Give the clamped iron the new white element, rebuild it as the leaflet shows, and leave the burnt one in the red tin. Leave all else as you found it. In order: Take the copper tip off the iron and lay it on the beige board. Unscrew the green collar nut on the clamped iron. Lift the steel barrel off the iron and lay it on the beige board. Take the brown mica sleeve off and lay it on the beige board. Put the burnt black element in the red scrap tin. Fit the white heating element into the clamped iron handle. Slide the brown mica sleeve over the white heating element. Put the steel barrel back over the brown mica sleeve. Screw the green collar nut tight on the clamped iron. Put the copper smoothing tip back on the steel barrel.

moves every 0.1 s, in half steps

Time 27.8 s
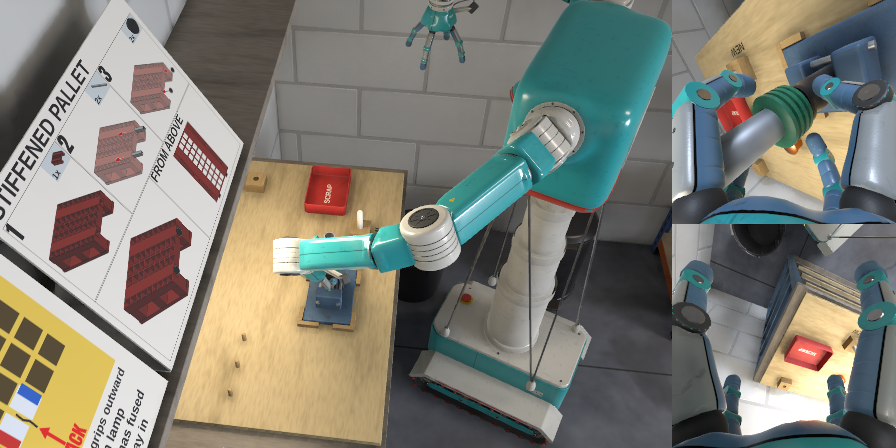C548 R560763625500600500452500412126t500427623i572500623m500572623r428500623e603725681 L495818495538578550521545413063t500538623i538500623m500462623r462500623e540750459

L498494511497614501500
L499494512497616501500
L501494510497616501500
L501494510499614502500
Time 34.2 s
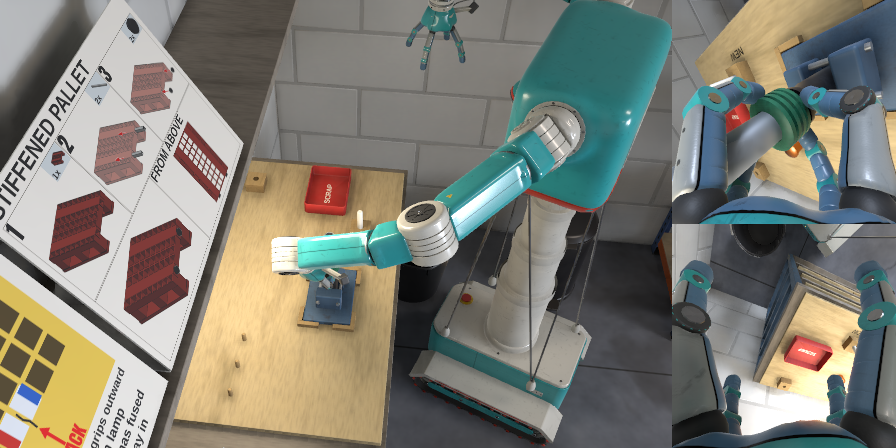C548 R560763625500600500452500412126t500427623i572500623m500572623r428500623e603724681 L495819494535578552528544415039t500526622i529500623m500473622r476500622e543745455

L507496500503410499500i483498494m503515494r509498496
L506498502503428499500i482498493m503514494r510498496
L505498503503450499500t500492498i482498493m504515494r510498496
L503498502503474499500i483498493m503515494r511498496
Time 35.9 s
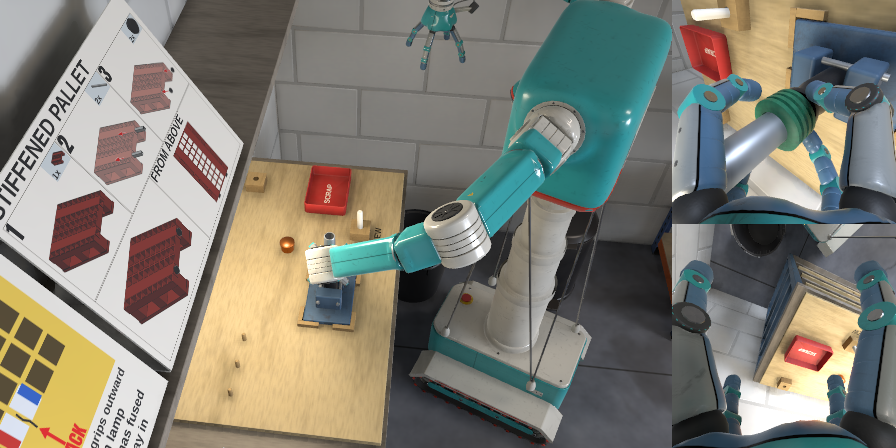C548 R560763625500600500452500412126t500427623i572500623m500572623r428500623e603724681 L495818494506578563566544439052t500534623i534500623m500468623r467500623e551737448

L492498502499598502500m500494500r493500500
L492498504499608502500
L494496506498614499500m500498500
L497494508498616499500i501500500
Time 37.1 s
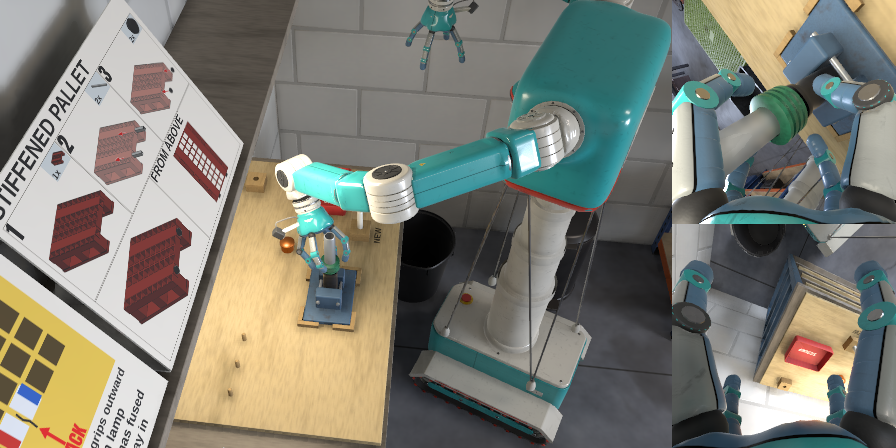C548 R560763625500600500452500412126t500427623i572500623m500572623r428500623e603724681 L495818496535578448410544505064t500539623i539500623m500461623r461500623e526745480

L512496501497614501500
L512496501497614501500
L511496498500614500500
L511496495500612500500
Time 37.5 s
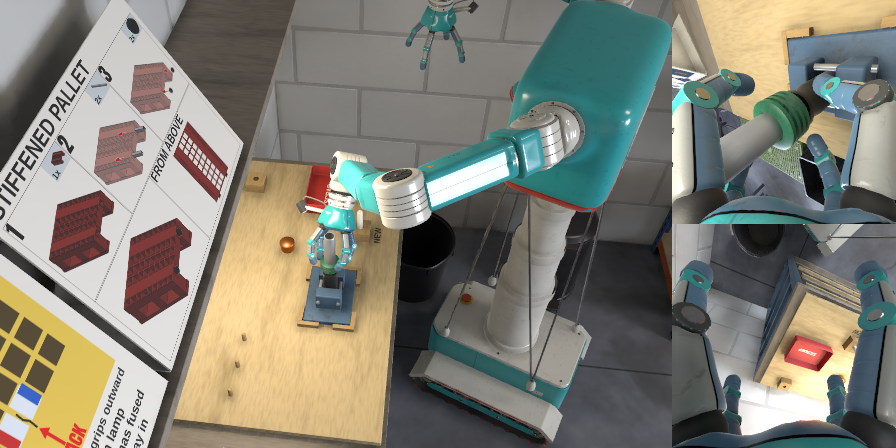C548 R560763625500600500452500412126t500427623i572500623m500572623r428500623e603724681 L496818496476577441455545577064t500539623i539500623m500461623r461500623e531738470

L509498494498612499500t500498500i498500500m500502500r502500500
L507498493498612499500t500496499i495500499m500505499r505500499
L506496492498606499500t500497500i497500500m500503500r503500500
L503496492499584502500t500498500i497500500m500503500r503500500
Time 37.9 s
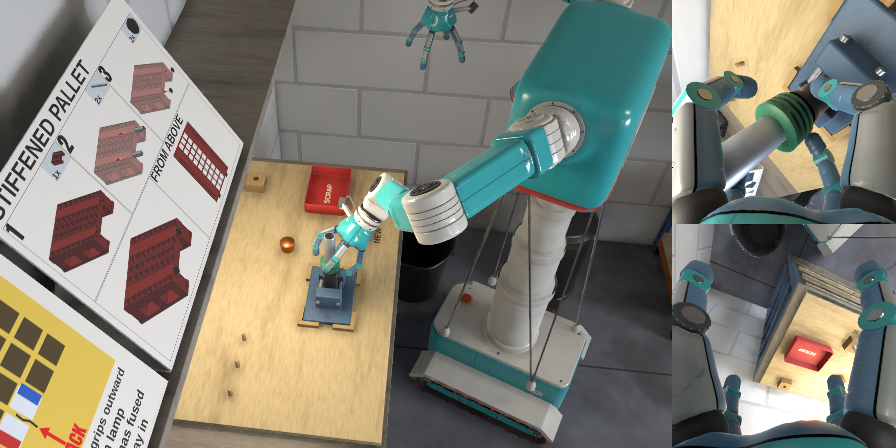C548 R560763625500600500452500412126t500427623i572500623m500572623r428500623e603724681 L497818495441578478528545585058t500536622i536500623m500464623r464500622e545730454

L502496494499560502500t500494499i492500499m500508499r508500499
L499496497500532500500t500499500i498500500m500502500r502500500
L501496498501510498500i501500501m500499501r499500501
L500496500m500497501
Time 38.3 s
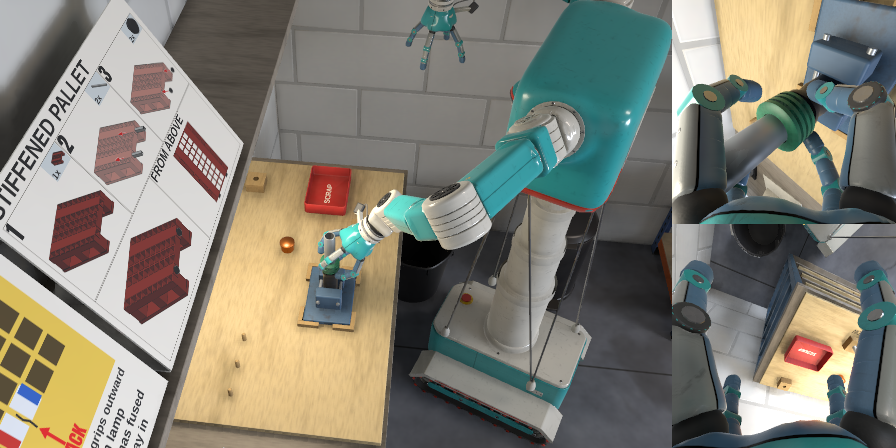C548 R560763625500600500452500412126t500427623i572500623m500572623r428500623e603724681 L497818495437578496551545573053t500534622i533500623m500467623r466500623e551726450

hold
Li501500500
hold
L500496500
L498496499
hold
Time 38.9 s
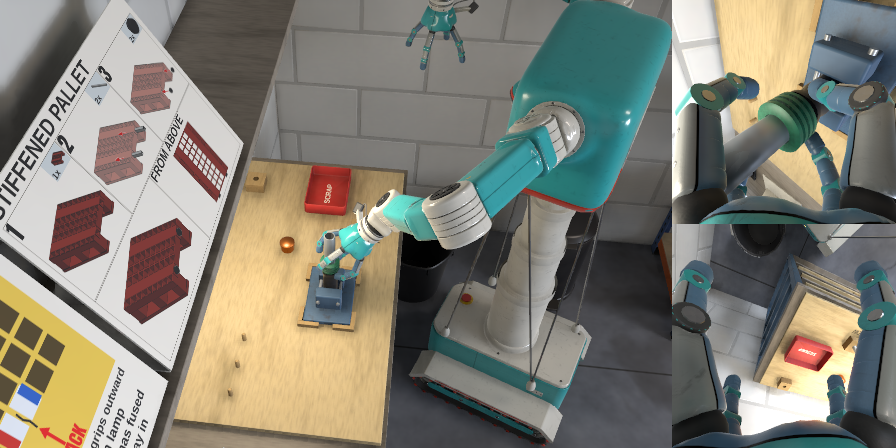C548 R560763625500600500452500412126t500427623i572500623m500572623r428500623e603724681 L497818495437578496551544574055t500534623i535500623m500465623r465500623e551726450

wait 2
L504498498t500493501i491500500m500509500r509500500
L505500496501496503500t500497500i497500499m500503499r503500499
L503500495501494503500t500495499i492500498m500508498r509500498
L501498498500490500500t500493497i488500496m500512496r513500496
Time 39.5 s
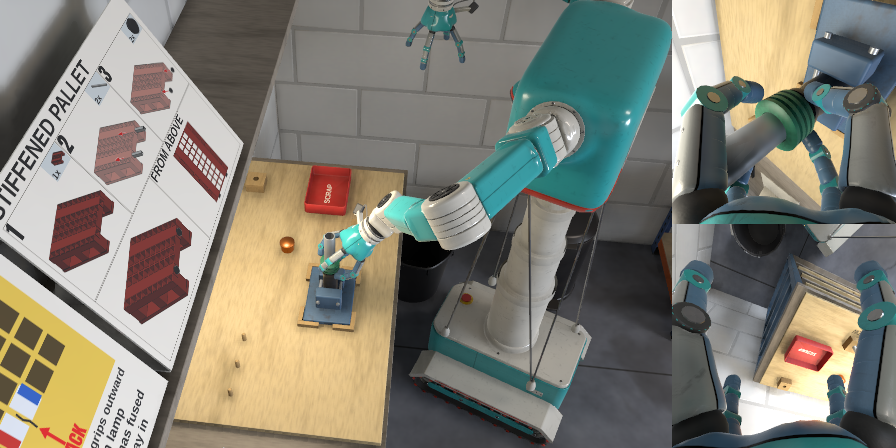C548 R560763625500600500452500412126t500427623i572500623m500572623r428500623e603724681 L497818494437577495549545575047t500530623i530500623m500470623r469500623e551727450

L502496501501476498500t500491497i486500495m500514495r515500495
L502494504503460499500
L503494507502438501500i488500496m500511496
L503494509502418501500e439536556
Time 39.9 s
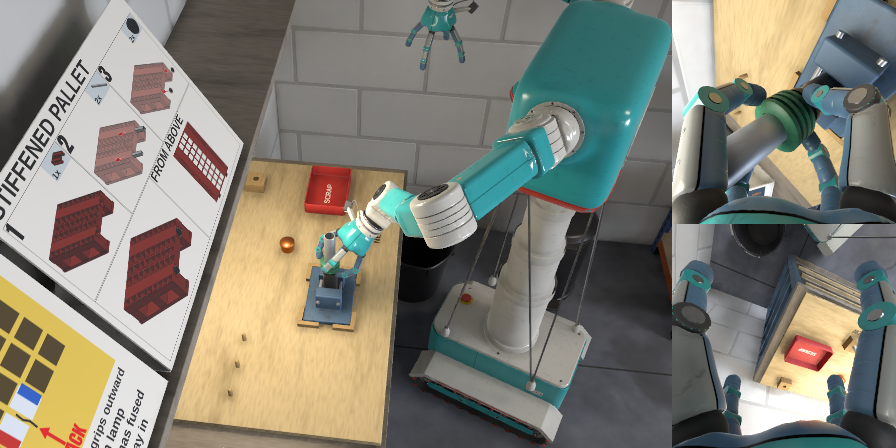C548 R560763625500600500452500412126t500427623i572500623m500572623r428500623e603724681 L497819494441577477524545586043t500529622i528500622m500473622r471500622e545731454

L501494510503408499500r512500496
L499494512503404499500
L499492512502404501500
L499492512502404501500
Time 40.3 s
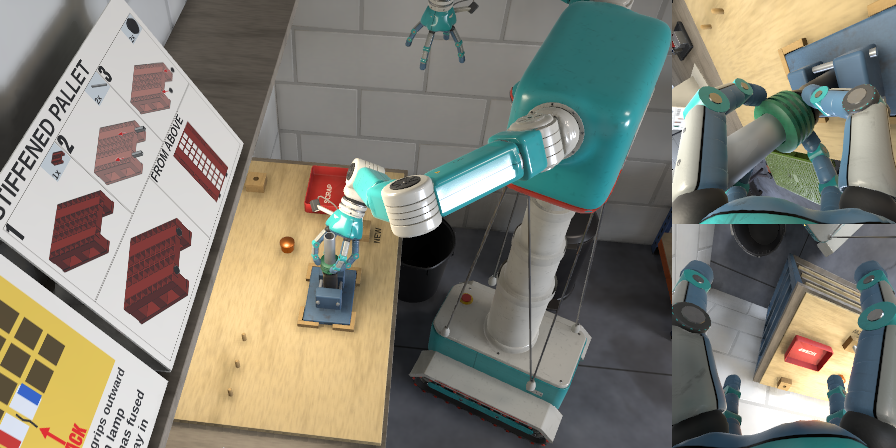C548 R560763625500600500452500412126t500427623i572500623m500572623r428500623e603725681 L497819494471577444462544581042t500528622i527500622m500472622r472500622e533738467

L497494512503402499500
L497494512503402499500
L495494511502404501500
L494494508502404501500e486516536
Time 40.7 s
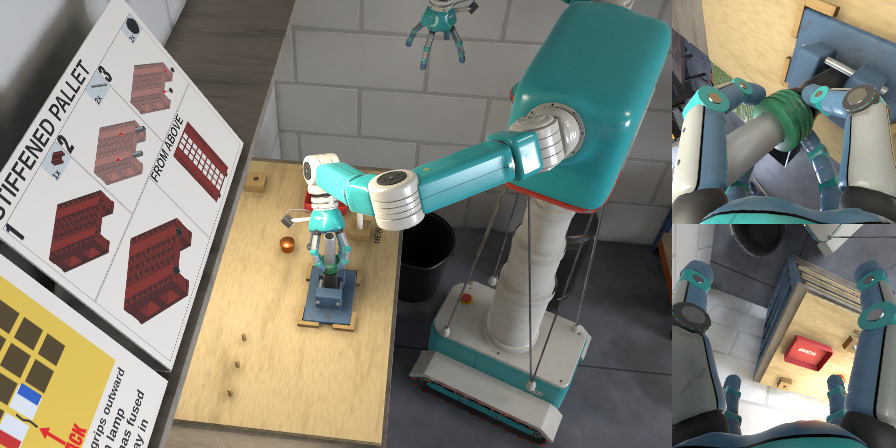C548 R560763625500600500452500412126t500427623i572500623m500572623r428500623e603725681 L497819494516577439417545534043t500528622i528500622m500472622r472500622e528745477

L494494508502404501500
L493494507502404501500
L494494506503402502500
L493494503503402502500i485500495m501512496r508500497
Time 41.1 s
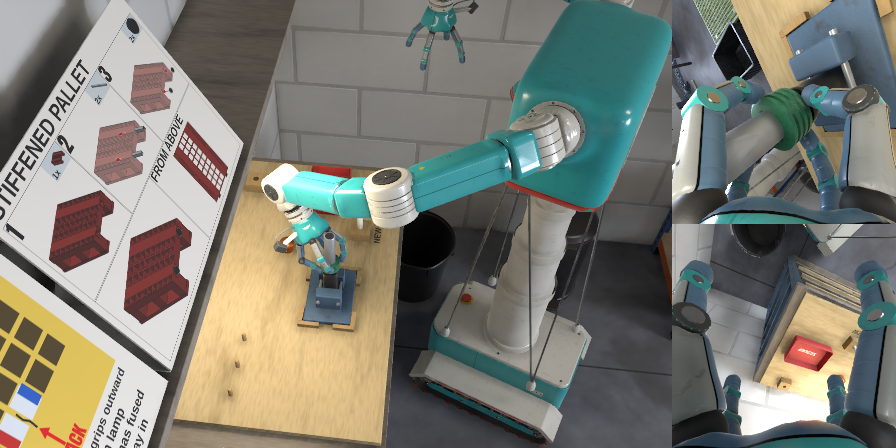C548 R560763625500600500452500412126t500427623i572500623m500572623r428500623e603724681 L496819495553578465415544470042t500528622i530500623m500472622r474500622e526749482

L494494501503404499500
L496494499502404501500t500494498m501511496
L499494497502402501500m501510497
L499496497502402501500m502510497
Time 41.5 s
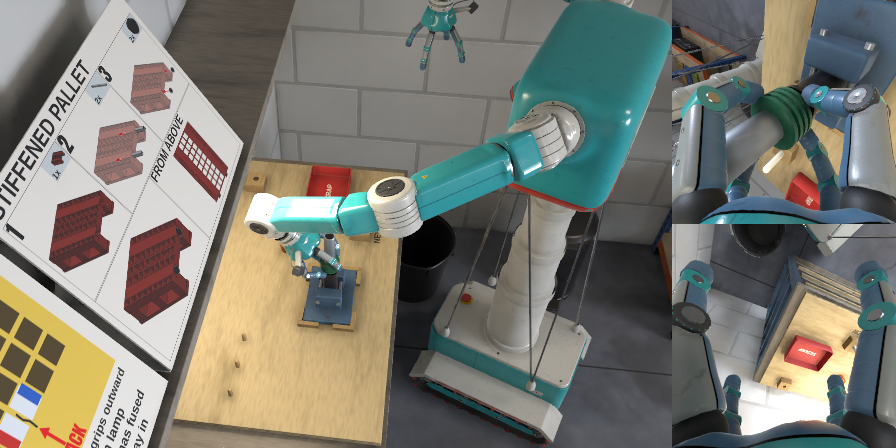C548 R560763625500600500452500412126t500427623i572500623m500572623r428500623e603724681 L495818495562578509457544421041t500528622i530500623m500474622r474500622e529752477

L501496496502402501500m502509497
L503496495503402502500m502509497
L504496493504402501500i484501494m503509497
L506496494503404499500i485501494m503509497r507501498
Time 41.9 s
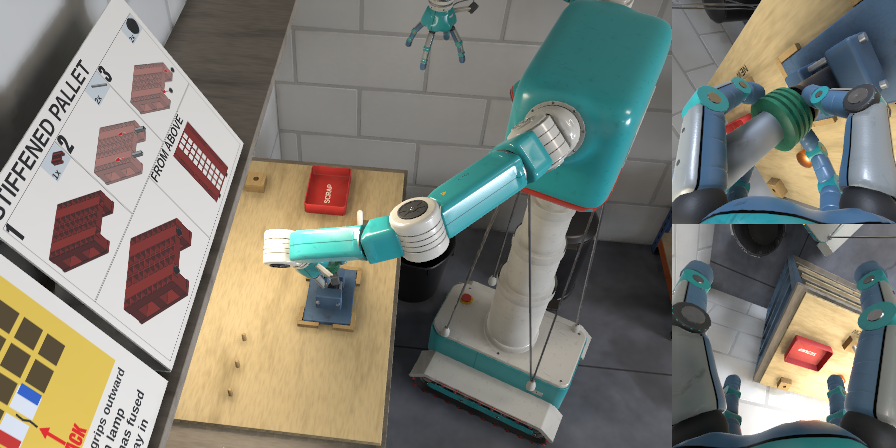C548 R560763625500600500452500412126t500427623i572500623m500572623r428500623e603724681 L495818495539578549521545413040t500528622i529500623m500474622r475500622e540748459

L508494496501406498500i485501494m503509497r507501498
L508492498503412499500i485501495m503509497r507501498
L507490500502430501500i486501495m503510496r507501497
L507494497500450500500i488501496m503510497r508501497
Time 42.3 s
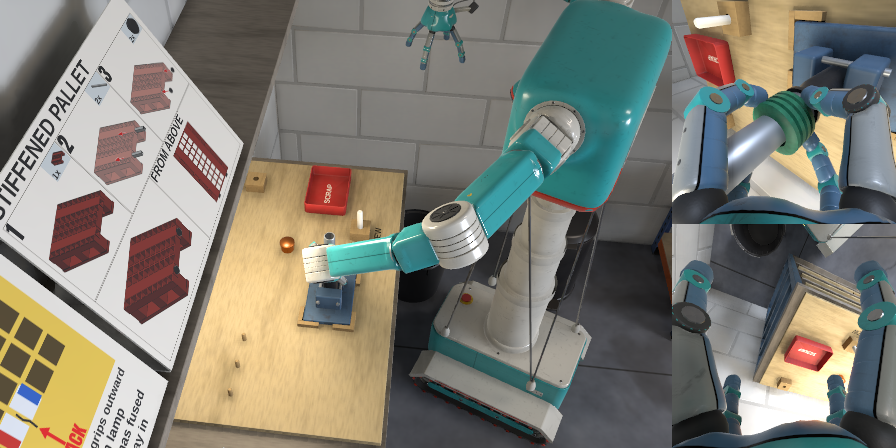C548 R560763625500600500452500412126t500427623i572500623m500572623r428500623e603724681 L495817494502578563569545443040t500527621i526500621m500474622r473500623e552735447

L505496496501474498500i489501496m503509497r510501496
Li489501496m503509497r510501496
L502498497500500500500i489501496m503509497r510501496
Li489501496m503509496r510501496
Lt500496499i492501497m502507497r508501497
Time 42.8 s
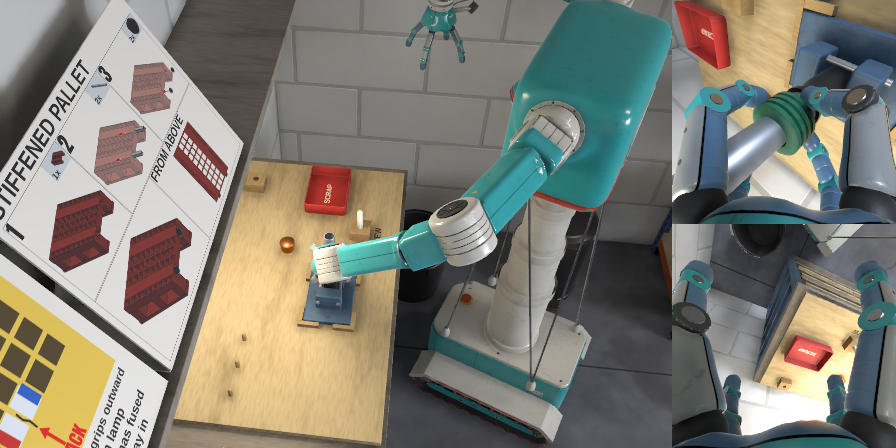C548 R560763625500600500452500412126t500427623i572500623m500572623r428500623e603724681 L495817494494578563575545452039t500527622i526500621m500474622r473500622e554733446

Lt500499499i497500499m501502499r503500499
Lt500501500i501500500m500499500r499500500
Lt500502500i502500500m500498500r497500500
Lt500504500i503500500m500497500r496500500
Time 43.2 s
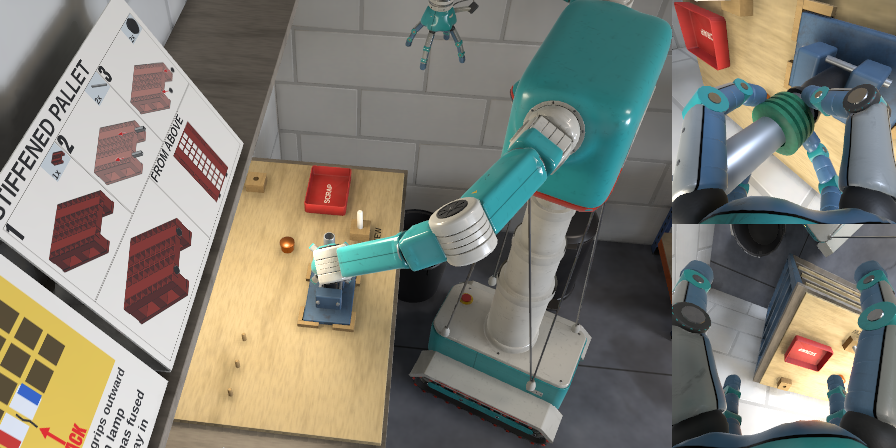C548 R560763625500600500452500412126t500427623i572500623m500572623r428500623e603724681 L496817494495578563575545451042t500528622i528500622m500472622r472500622e554733446

Lt500505500i504500500m500496500r495500500
Lt500508501i509500501m500491501r491500501
Lt500507501
Li507500501m500493501
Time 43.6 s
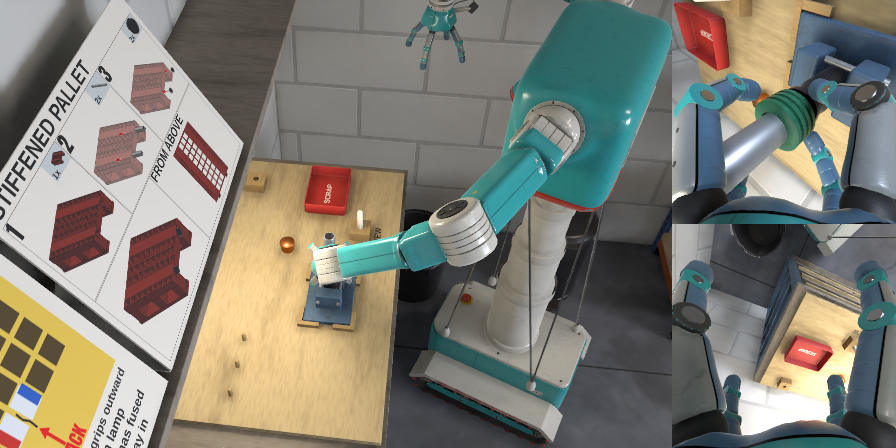C548 R560763625500600500452500412126t500427623i572500623m500572623r428500623e603724681 L496817494495578563575545451057t500536622i535500622m500465623r464500623e554733446

Lt500503501r497500500
L500496500500502500500
L500492500500518500500
L498486499500538500500
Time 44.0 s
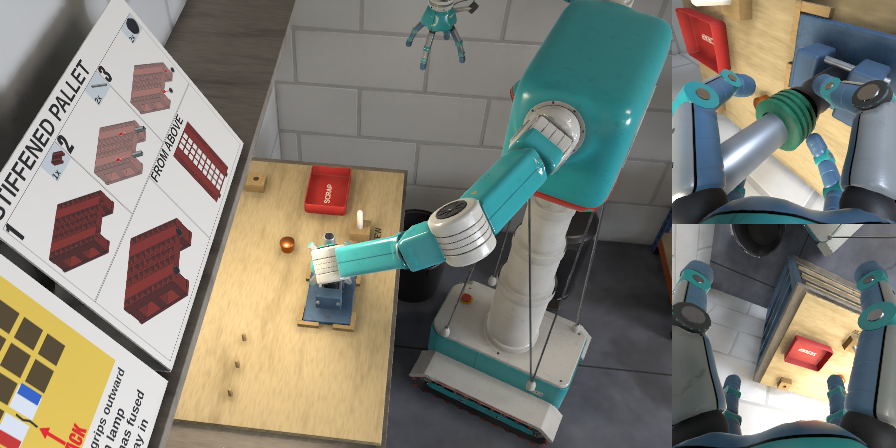C548 R560763625500600500452500412126t500427623i572500623m500572623r428500623e603724681 L496817494498578563572545447064t500539623i538500623m500461623r461500623e553734446

L497480501499560502500
L497478501496574502500
L496476502491578503500
L497474505486578507500
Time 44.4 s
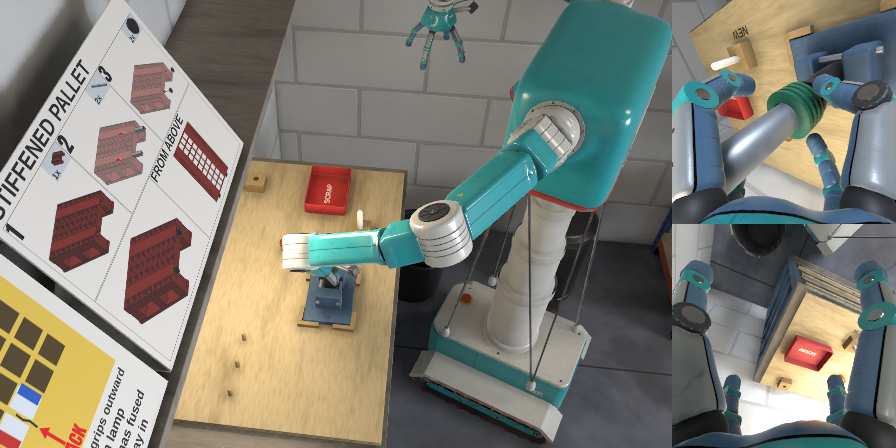C548 R560763625500600500452500412126t500427623i572500623m500572623r428500623e603724681 L495813494528580554535543417064t500539623i538500623m500461623r461500623e545741453

L499474504481578514500
L502474504478576522500
L502474504480572527500
L502474504483572532500
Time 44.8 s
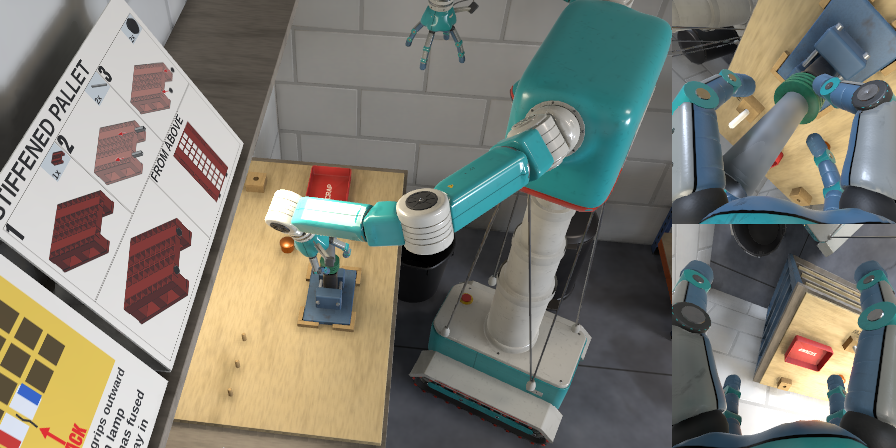C548 R560763625500600500452500412126t500427623i572500623m500572623r428500623e603724681 L496808495537590521477531408064t500539623i538500623m500461623r461500623e540740459

L505476503487572537500
L505476503492570538500t500496500i496500500m500504500r504500500
L506476502497570537500t500495500m500505500r505500500
L504476501503570535500t500495500i496500500m500505500r505500500
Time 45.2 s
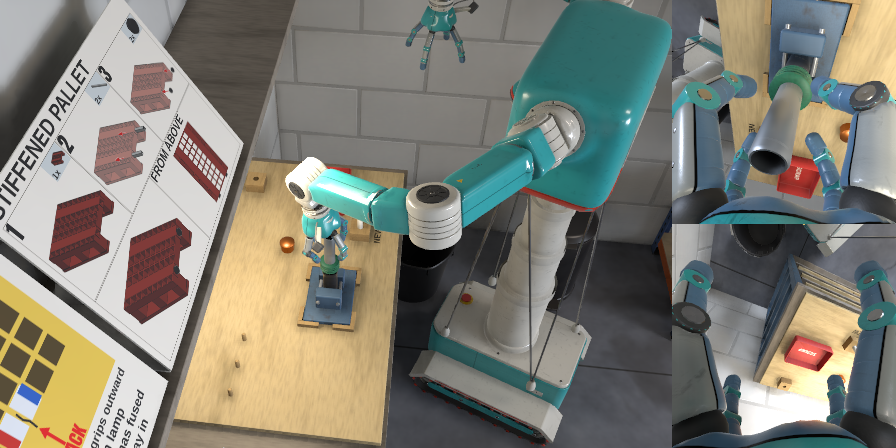C548 R560763625500600500452500412126t500427623i572500623m500572623r428500623e603724681 L496804495515599499426511434059t500536623i536500623m500464623r463500623e544732455

L506480499506558528500t500495500i496500500m500505500r505500500
L506486499505542518500i496500500m500505500r505500500
L503492499503524509500t500496499i495500499m500505499r505500499
Lt500499500i498500500m500502500r502500500
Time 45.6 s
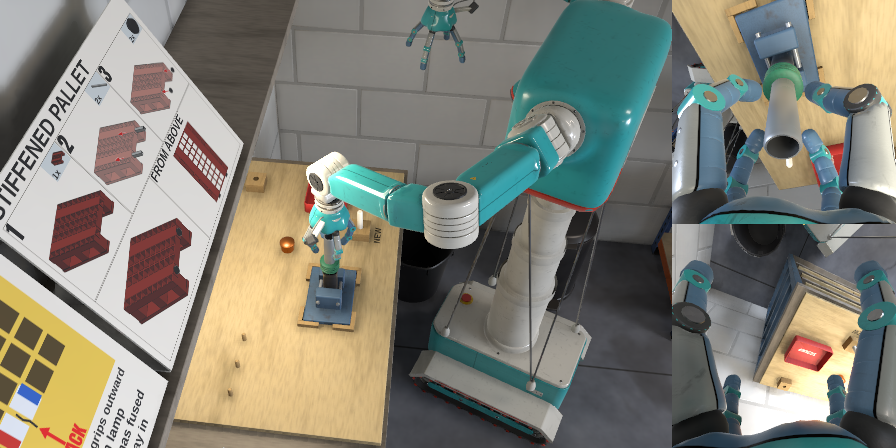C548 R560763625500600500452500412126t500427623i572500623m500572623r428500623e603724681 L496802495500600500407500463048t500531623i532500623m500469623r469500623e549727451

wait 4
L503496499
hold
hold
L503496495t500497500i497500500m500503500r503500500
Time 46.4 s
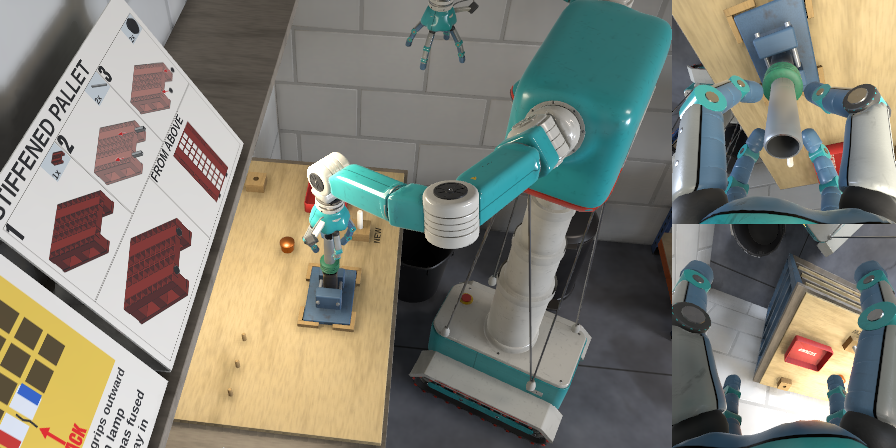C548 R560763625500600500452500412126t500427623i572500623m500572623r428500623e603724681 L496802495500600500407500463047t500531623i531500623m500470623r469500623e549727451

L503496492t500496499i496500499m500505499r505500499
Lt500489496i485500495m500516494r516500494
Lt500494500i494500500m500506500r506500500
Lt500491501i491500501m500509501r509500501
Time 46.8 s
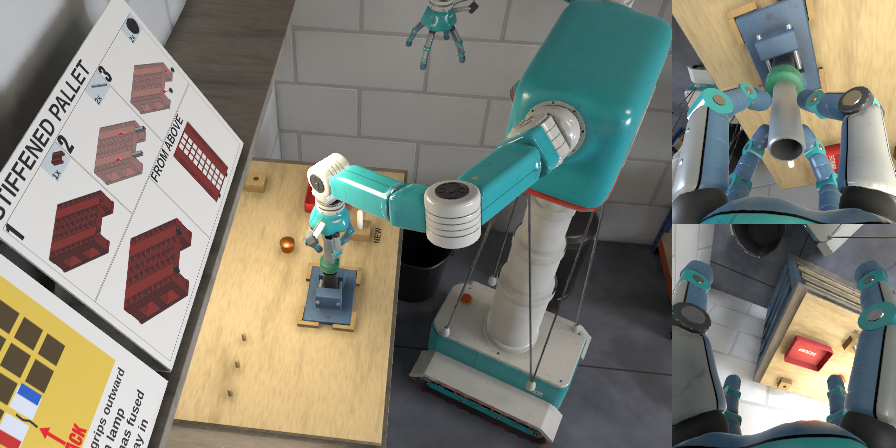C548 R560763625500600500452500412126t500427623i572500623m500572623r428500623e603724681 L496802494499600500407500463028t500522621i521500620m500480620r480500620e550727451

Lt500493502i494500503m500506503r506500503
Lt500490501i491500501m500510501r510500501
Lt500498499i497500499m500504498r504500498
Lt500492495i489500493m500513492r513500492
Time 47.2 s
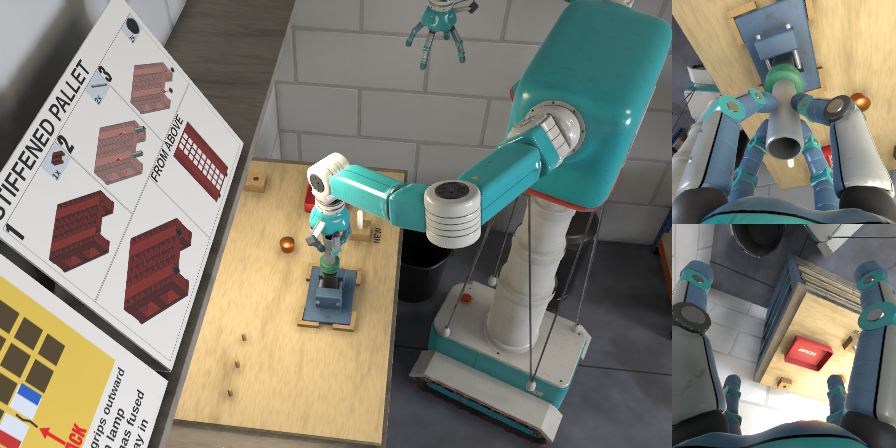C548 R560763625500600500452500412126t500427623i572500623m500572623r428500623e603724681 L496801494499600500407499463020t500517624i517500624m500483624r483500625e549727451

Lt500486490i481500487m500521485r522500485
Li482500489m500520488r520500488
Li483500490m500518489
L503488499t500487493
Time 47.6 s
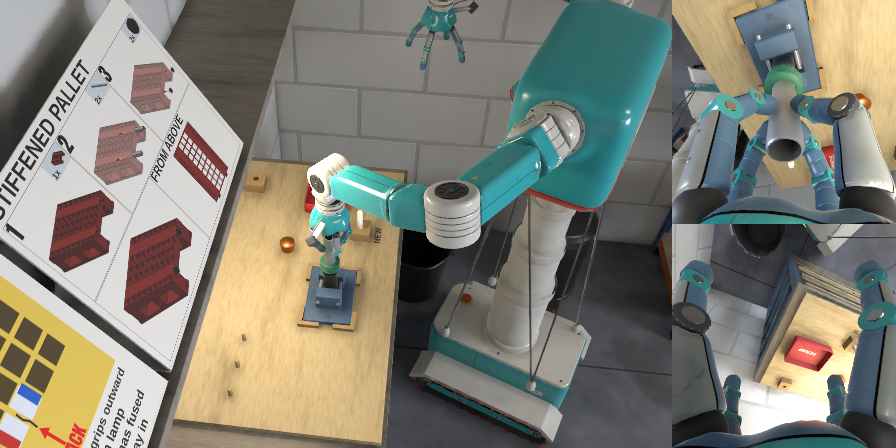C548 R560763625500600500452500412126t500427623i572500623m500572623r428500623e603724681 L496802494500600500407500463018t500516622i516500622m500484622r484500622e549727451

L503482499
L500478500
L500478500
L501478498t500486492i482500490m500520488r520500488
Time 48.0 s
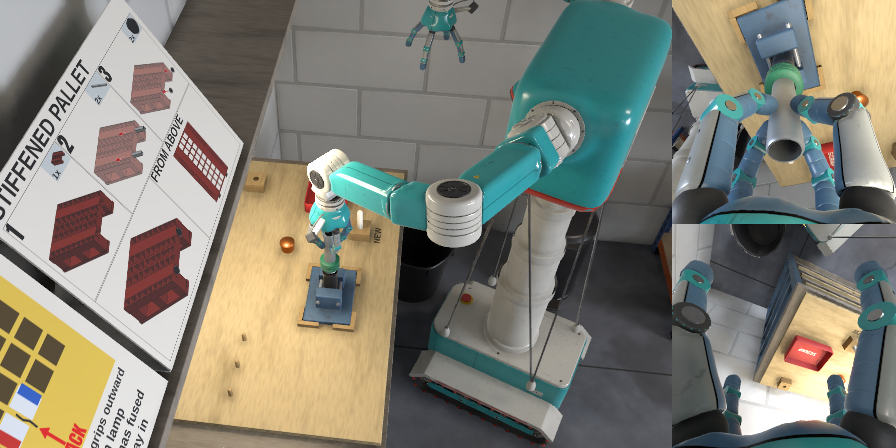C548 R560763625500600500452500412126t500427623i572500623m500572623r428500623e603724681 L496798494500600500407500463018t500516622i516500622m500484622r484500622e550725450

L503478499t500484491i480500488m500522486r523500485
L503472499t500482489i477500485m500525483r526500482
L503464499t500481488i476500484m500526482
L503448499r526500482
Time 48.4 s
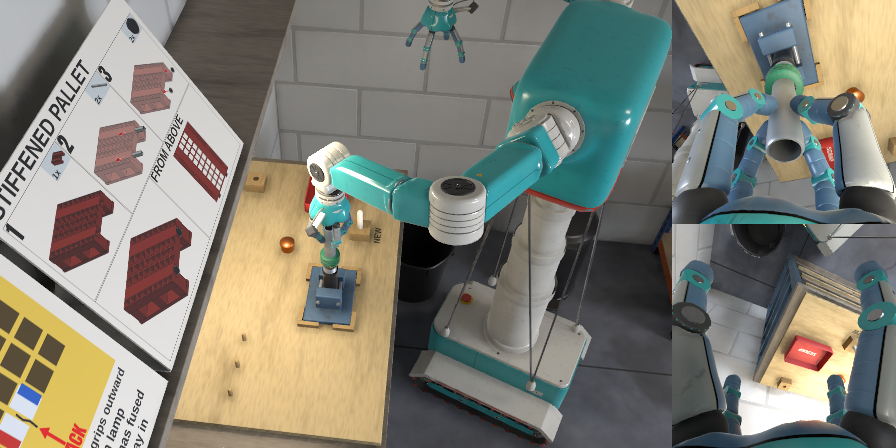C548 R560763625500600500452500412126t500427623i572500623m500572623r428500623e603724681 L497793494499600500407499463018t500516622i516500621m500485621r484500622e551723450

L501434498
L501428498
L503428499
L501438498
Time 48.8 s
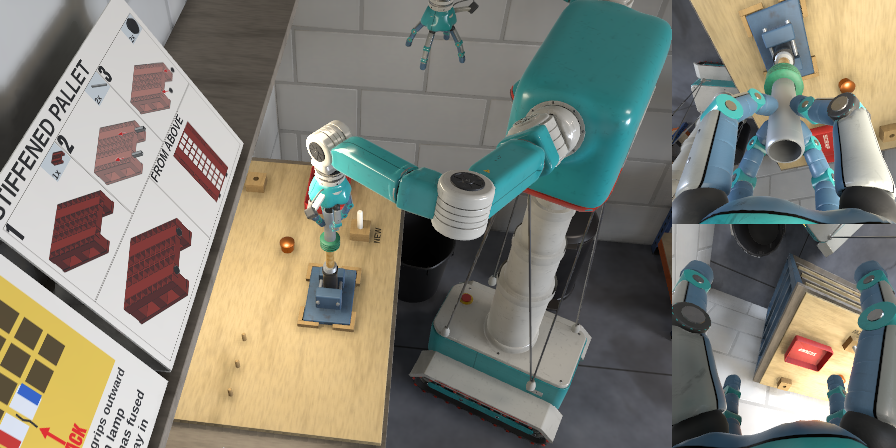C548 R560763625500600500452500412126t500427623i572500623m500572623r428500623e603724681 L497779494499600500407499463018t500516622i516500621m500485621r484500622e553720450

L501452498
L501472498
hold
L502496501
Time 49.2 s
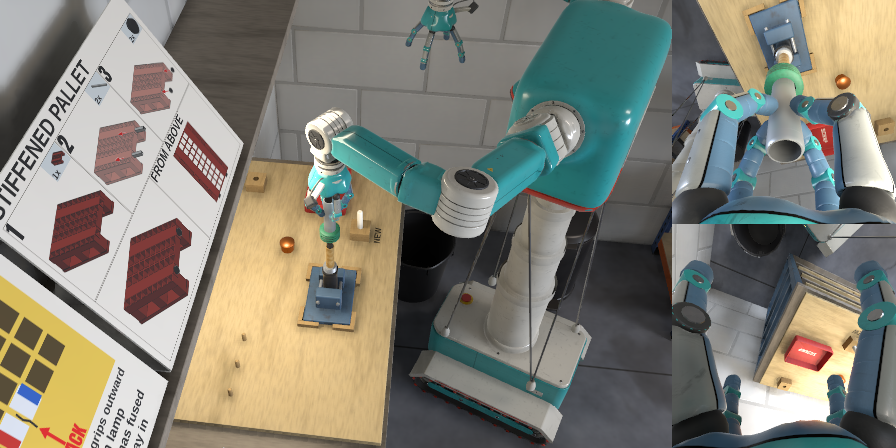C548 R560763625500600500452500412126t500427623i572500623m500572623r428500623e603724681 L496773494499600500407500463018t500516622i516500621m500485621r484500622e553718450

L502496501
hold
hold
L502482494
L503472485
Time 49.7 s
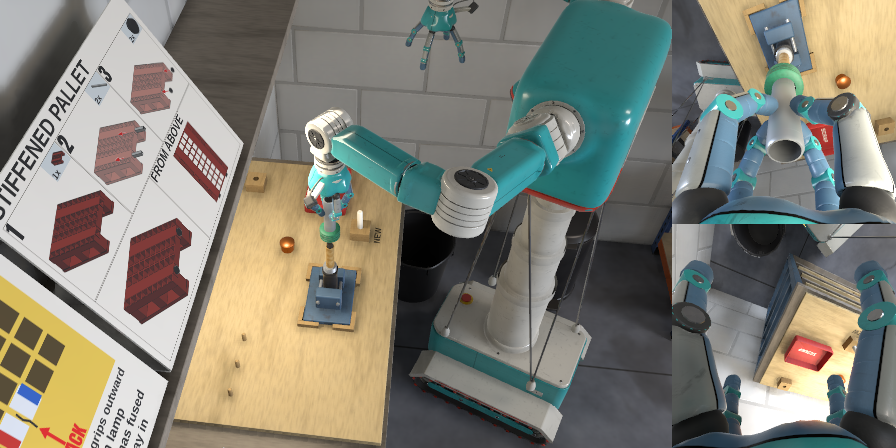C548 R560763625500600500452500412126t500427623i572500623m500572623r428500623e603724681 L496772494500600500407500463018t500516622i516500621m500485621r484500622e553718450

L503488471
L503518456
L501552443
L502574439i477501486
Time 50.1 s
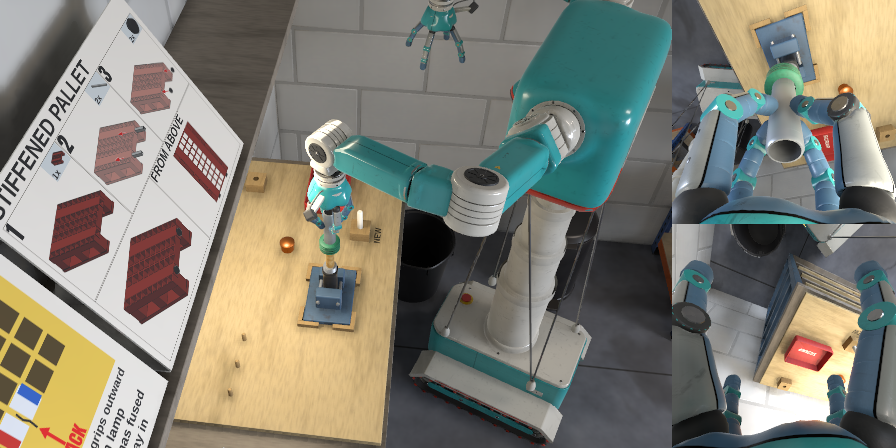C548 R560763625500600500452500412126t500427623i572500623m500572623r428500623e603724681 L497776485499600500407499463018t500516622i516500621m500485621r484500622e558716448

L503584442
L503586442
L501588443
L502588446
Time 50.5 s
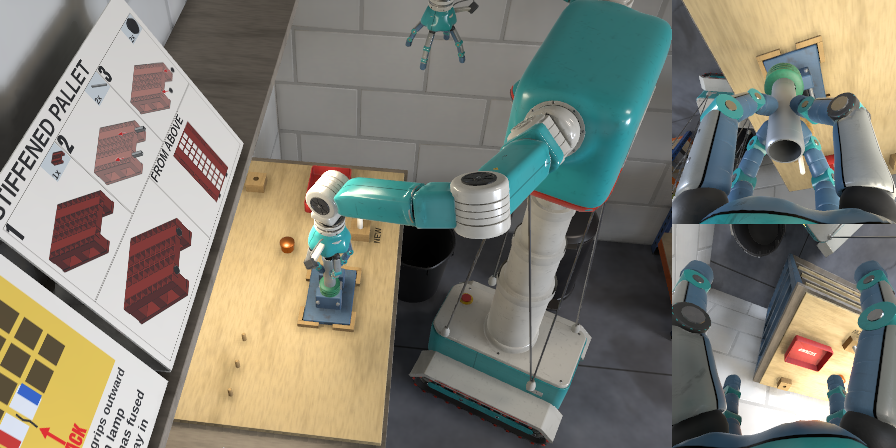C548 R560763625500600500452500412126t500427623i572500623m500572623r428500623e603724681 L497796472499600500407499463018t500516622i516500621m500485621r484500622e559717447

L503590449
L502590453501500503500
L501588458
L503582463e481538504
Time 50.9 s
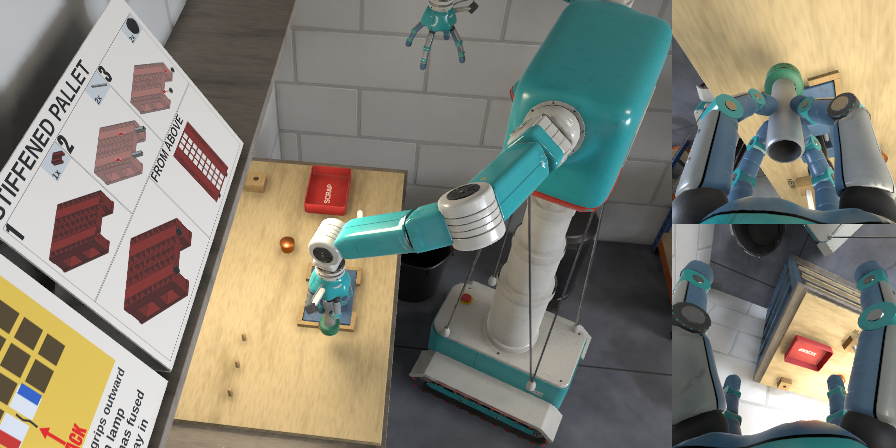C548 R560763625500600500452500412126t500427623i572500623m500572623r428500623e603724681 L497817461498600500407499463018t500516622i516500621m500485621r484500622e556724446

L503566478e482534505
L500546493e484526506
L503532499
L501522503
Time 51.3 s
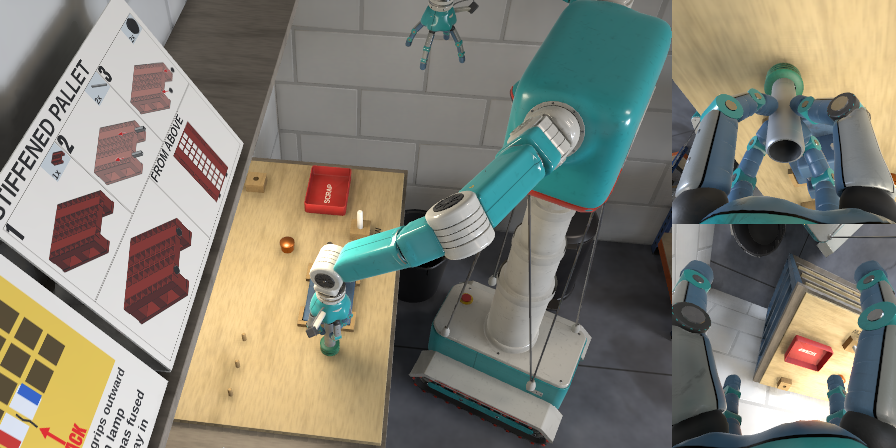C548 R560763625500600500452500412126t500427623i572500623m500572623r428500623e603724681 L497829459498600500407498463018t500516622i516500621m500485621r484500622e553731447

L503520499
L503518499
L501510498i477501486r527501481
hold
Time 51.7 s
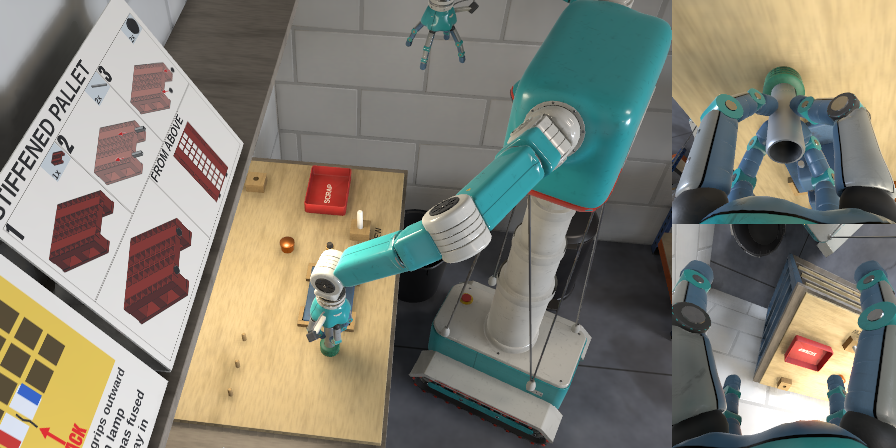C548 R560763625500600500452500412126t500427623i572500623m500572623r428500623e603724681 L497833458498600500407498463018t500516622i516500621m500485621r484500622e552733448

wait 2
Lt500490495i488501494m500514493r515501492
Lt500501500i499500500m500501500r501500500
Lt500501500i501500500m500499500r499500500
Lt500502500i502500500m500498500r498500500
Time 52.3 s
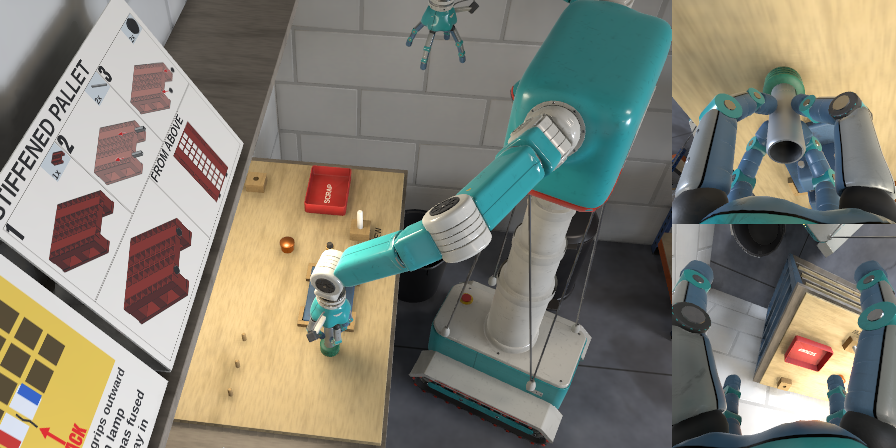C548 R560763625500600500452500412126t500427623i572500623m500572623r428500623e603724681 L497833458498600500407498463021t500518622i517500622m500483622r483500622e552733448

Lt500503500i503500500m500497500r497500500
Lt500509500i509500500m500491500r491500500
Lt500511501i511500501m500488501r488500501
Lm500490501r490500501
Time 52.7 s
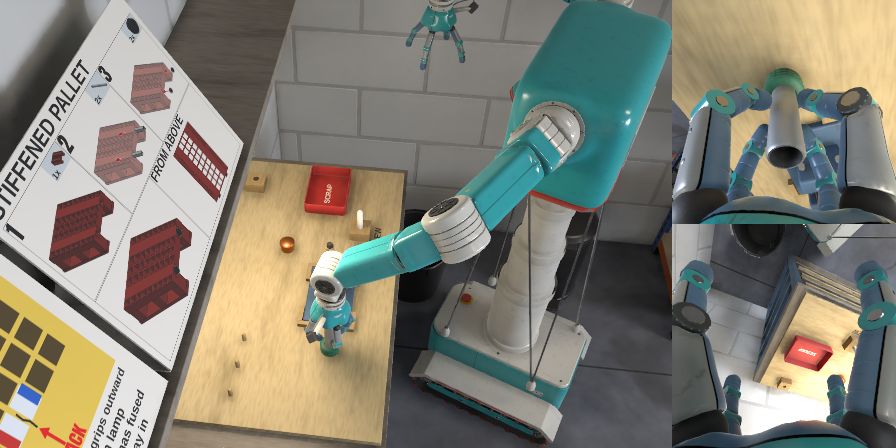C548 R560763625500600500452500412126t500427623i572500623m500572623r428500623e603724681 L497834458498600500407498463036t500526622i524500622m500476622r475500623e551733448

Li506500501
Lr498500500
L502486501t500501500
L502468501
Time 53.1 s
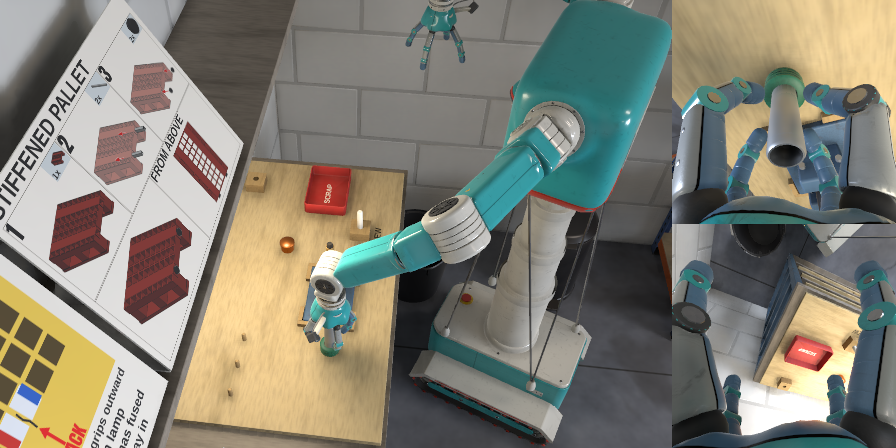C548 R560763625500600500452500412126t500427623i572500623m500572623r428500623e603724681 L497833458498600500407498463046t500530623i530500623m500470623r470500623e552733448

L501446498
L501432498
L500428507
L500430522
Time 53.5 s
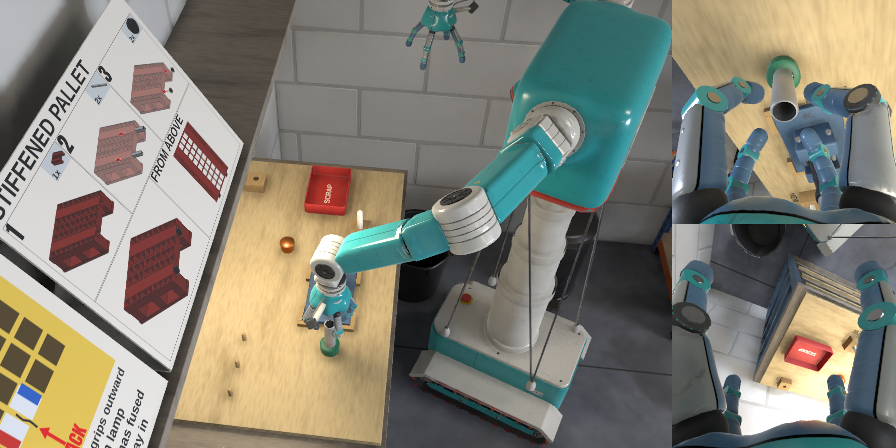C548 R560763625500600500452500412126t500427623i572500623m500572623r428500623e603724681 L497820459498600500407498462047t500530623i530500623m500470623r470500623e555725447

L501430539501502498500t500498499i497500499m500503499r503500499
L500426558499504497500t500491497i487500496m500514496r514500496
L500424569t500499500i499500500m500501500r501500500
L498426575500502500500t500494499i491500498m500509498r509500498
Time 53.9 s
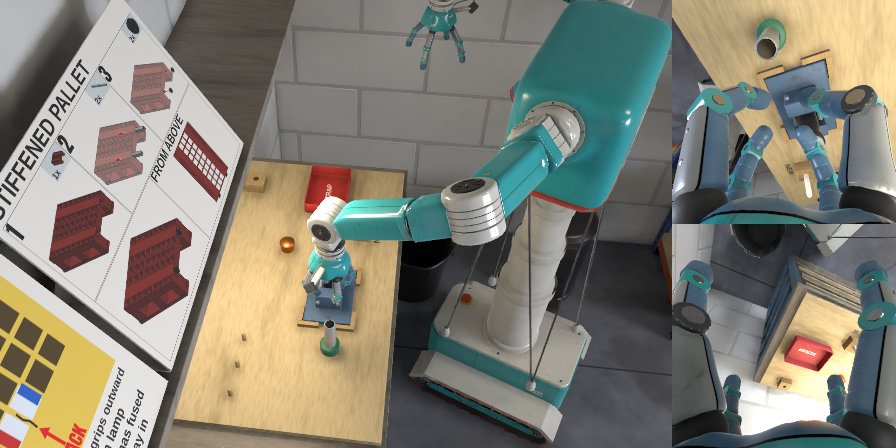C548 R560763625500600500452500412126t500427623i572500623m500572623r428500623e603724681 L497805471499600500407499464034t500525621i523500621m500477621r477500621e557720447

L499434581501502498500t500501502i502500502m500498502r497500502
L501448585499502497500t500497500i495500499m500505499r506500499
L500472577t500490496i485500493m500516493r516500493
L499504559500502500500t500501501i503500501m500497501r497500501
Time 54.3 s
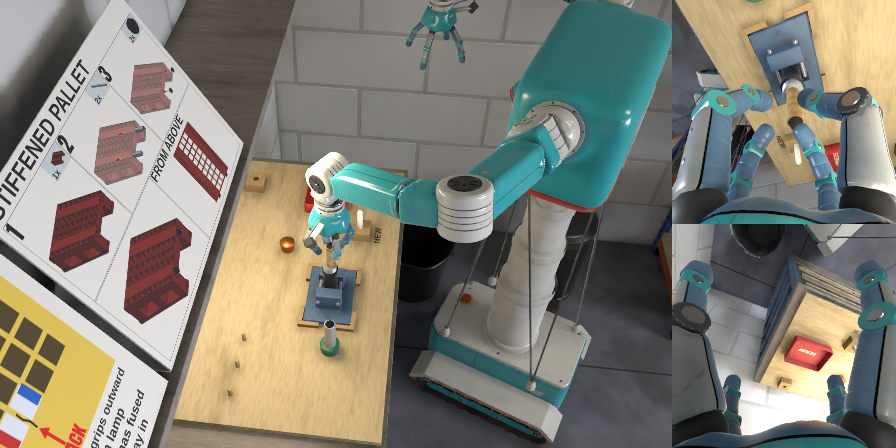C548 R560763625500600500452500412126t500427623i572500623m500572623r428500623e603724681 L496795489500600500406500466026t500522621i518500620m500482620r482500620e553722449

L501530539i507500503
L501548517t500506503
L502554504
L502548501
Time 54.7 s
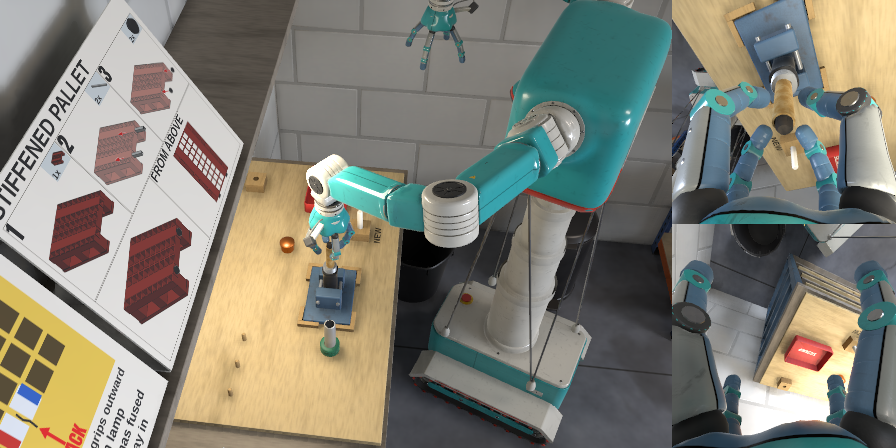C548 R560763625500600500452500412126t500427623i572500623m500572623r428500623e603724681 L496804494500600500406500466036t500525623i524500623m500476623r476500623e548727451

L501530498
L503510499
L503500499500502500500
hold
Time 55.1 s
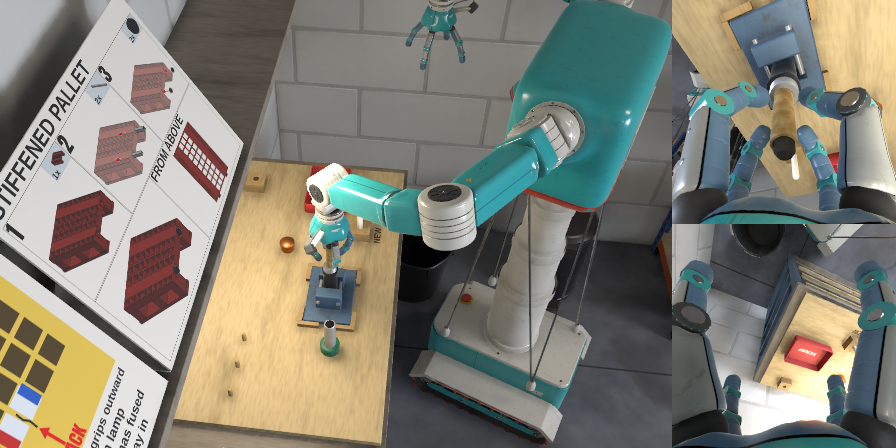C548 R560763625500600500452500412126t500427623i572500623m500572623r428500623e603724681 L496809494500600500406500467036t500525623i525500623m500475623r475500623e548729452

hold
L503494499t500498500i498500500m500501500r502500500
L503490499t500493497i492500497m500508497r508500497
Lt500492500i493500500m500507500r507500500
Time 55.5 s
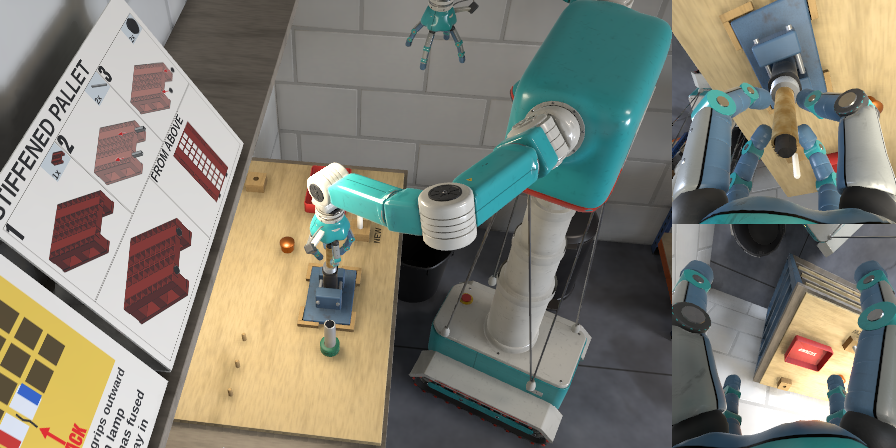C548 R560763625500600500452500412126t500427623i572500623m500572623r428500623e603724681 L497808494500600500406500467029t500521622i521500622m500479622r479500622e548729452

Lt500489501i489500501m500510501r510500501
Lt500491501i491500501m500508501r509500501
Lt500495500i495500500m500509500r507500500
Lt500499500i495500500m500503500r501500500
Lt500492496i491500495m500509495r509500495
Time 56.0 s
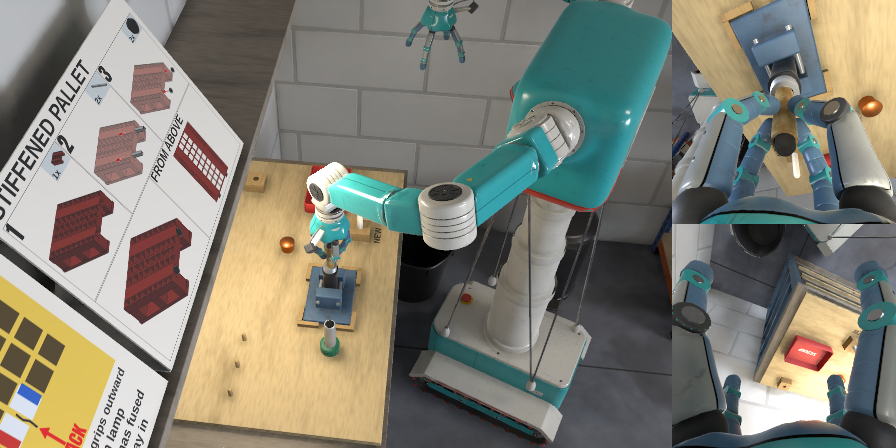C548 R560763625500600500452500412126t500427623i572500623m500572623r428500623e603724681 L497808494500600500406500467015t500514624i514500624m500485624r485500624e548729452

Lt500486492i483500490m500516490r518500490
L503496499
L503490499i486500492r517500491
L503482499t500488494
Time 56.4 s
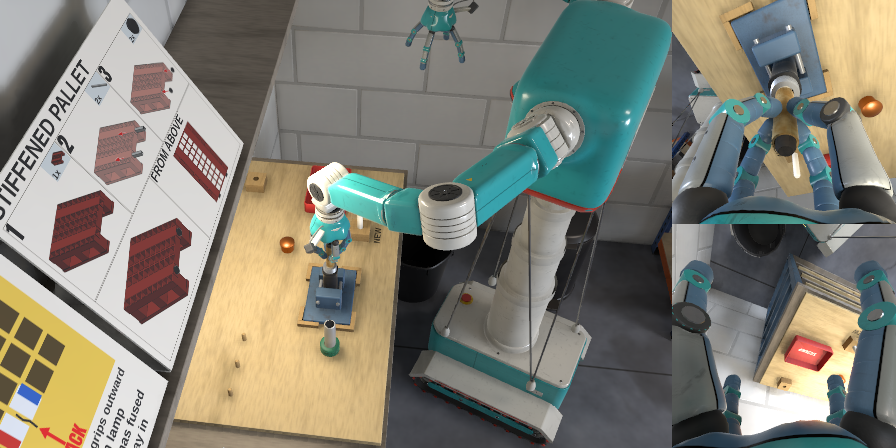C548 R560763625500600500452500412126t500427623i572500623m500572623r428500623e603724681 L497808494500600500406500467013t500513623i512500623m500486623r485500623e548729451

L503478499
L503474499
L503460499
L501444498
